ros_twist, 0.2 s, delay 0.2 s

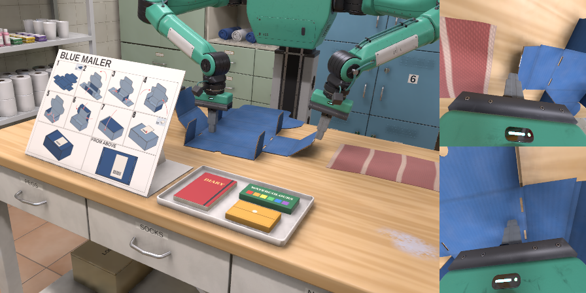R 583 -86 15, 0 -1 -100, 2 -100 1, 0. L 577 253 57, 0 -19 -98, 2 -98 19, 0. Base. Camera 1708 418 468, -85 -36 -39, -41 91 4

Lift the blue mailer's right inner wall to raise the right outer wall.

right_twist: {linear: {x: 0.002, y: 0.000, z: -0.001}, angular: {x: 0.01, y: -0.01, z: 0.02}}
right_gripper: {position: 0.000}
left_twist: {linear: {x: 0.001, y: -0.044, z: -0.024}, angular: {x: -0.91, y: 0.00, z: 0.02}}
left_gripper: {position: 0.000}
cmd_vel: {linear: {x: 0.000, y: 0.000}, angular: {z: 0.00}}
